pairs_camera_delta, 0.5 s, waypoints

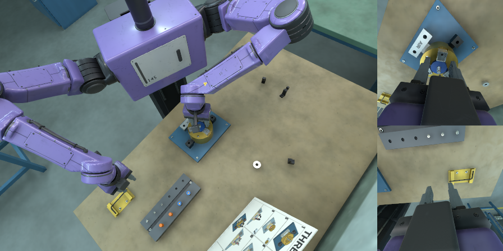R -221 207 796, 15 41 90, -60 76 -25, 40. L 47 -13 898, 16 41 90, 97 12 -23, 49. Base. Camera 898, -15 -41 -90

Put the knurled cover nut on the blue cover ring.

R: position x=+0 y=+0 z=+0 | L: position x=+44 y=+18 z=-53 rotation rx=-4.5 ry=-13.4 rz=-28.4 | base forward=+0 left=+0 turn_left=+0.0
